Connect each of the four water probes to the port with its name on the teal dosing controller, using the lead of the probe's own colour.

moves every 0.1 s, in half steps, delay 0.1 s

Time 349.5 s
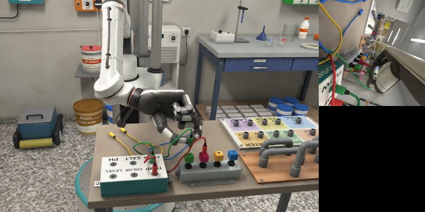C526 R526603410549533419586494550000t524552655i527578657m509564589r485562579l468560572e462507517

R498514502498500498500
R500512504
R500508504
R500506502
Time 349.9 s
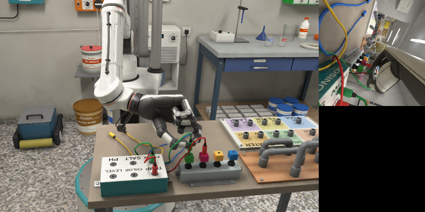C526 R526606410549532419586494550000t524552655i527578657m509564589r485562579l468560572e462508515

R498506502
R498506502
R498506502
R498506502
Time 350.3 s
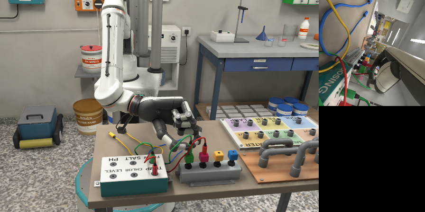C526 R526608410550532419586494550000t524552655i527578657m509564589r485562579l468560572e462509515

R498506502t501510495i501490495r500500501
R498506502t502512495i501488494
Rt502514494i502487493
R498504502t503516492i503485491
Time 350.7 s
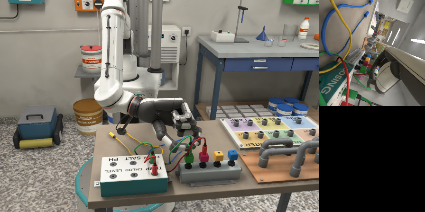C526 R526608410550532419586494550000t523553655i526579657m509564589r485561580l468560572e462510514

R498506502t503518491i503483490
Rt504519490i504481489
hold
R494502502t505519490
hold
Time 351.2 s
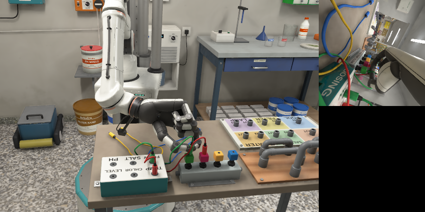C526 R526609410549532419586494550000t521554655i527579658m509564589r485561580l468560572e462510514

hold
R500502502t506518491i504482489r500500499
R500506502t505513494i503486492m500500499
R500510502502500500500t504510495i502489494r500501499
